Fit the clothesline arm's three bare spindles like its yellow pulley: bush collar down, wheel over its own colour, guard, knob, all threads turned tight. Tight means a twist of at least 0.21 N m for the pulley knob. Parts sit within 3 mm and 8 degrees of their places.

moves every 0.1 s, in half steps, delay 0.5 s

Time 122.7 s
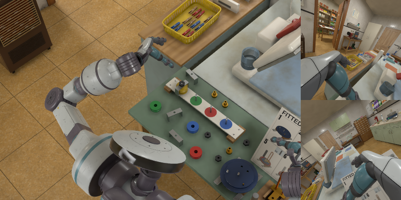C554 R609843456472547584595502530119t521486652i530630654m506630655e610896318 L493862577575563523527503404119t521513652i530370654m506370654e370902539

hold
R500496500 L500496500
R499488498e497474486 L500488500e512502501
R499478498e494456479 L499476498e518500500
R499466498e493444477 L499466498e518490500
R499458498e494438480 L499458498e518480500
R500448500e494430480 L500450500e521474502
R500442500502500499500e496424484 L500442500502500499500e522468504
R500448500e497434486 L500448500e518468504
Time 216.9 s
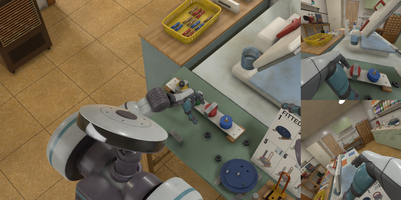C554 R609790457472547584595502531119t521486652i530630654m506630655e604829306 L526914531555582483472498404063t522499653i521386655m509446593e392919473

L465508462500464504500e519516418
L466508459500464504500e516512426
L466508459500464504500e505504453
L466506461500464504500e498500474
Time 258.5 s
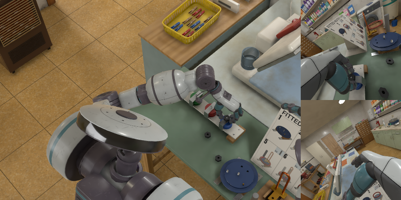C554 R609790456472547584595502531119t521486652i530630654m506630655e604829306 L560915525499600500404500529036t524470653i534413654m508415654e428889523

L491492464500474500500
L489496456500468500500
L490496454500466500500
L489498452500466500500
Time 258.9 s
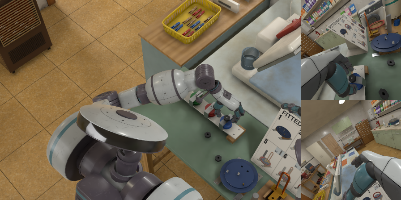C554 R609790457472547584595502531119t521486652i530630654m506630655e604829306 L559911525500600500404500527047t521476653i533408654m508408655e428888524

L488500455500466500500
L488504455500466500500
L488506455500466500500
L490510454500466500500
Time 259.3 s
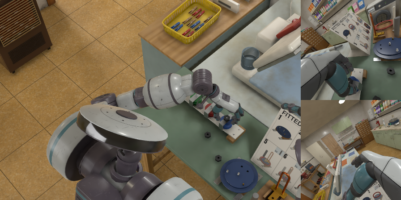C554 R609790457472547584595502531119t521486652i530630654m506630655e604829306 L557909517500600500400500508047t522476653i534409655m508409655e425893520

L489514456501466502500
L490516458501466502500
L490520458503466501500
L490524458501466502500
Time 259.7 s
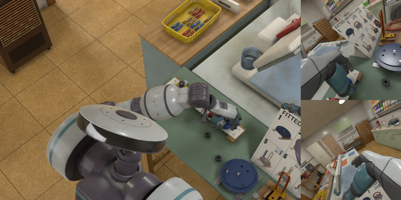C554 R609790457472547584595502531119t521486652i530630654m506630655e604829306 L555910507500600499402500482047t522476653i534409655m508409655e424899513

L491524460500466500500
L491526460500468500500
L492526462501470502500
L492522466501472502500
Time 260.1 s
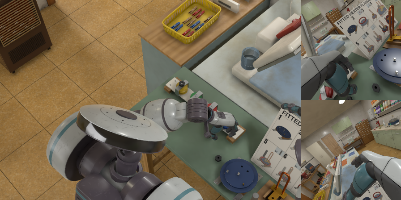C554 R609790456472547584595502531119t521486652i530630654m506630655e604829306 L553913498500600499410500457047t521476653i534409655m508409655e426907503

L493518470501476502500e512516467
L495516478503480501500
L496518484501486502500
L497522490
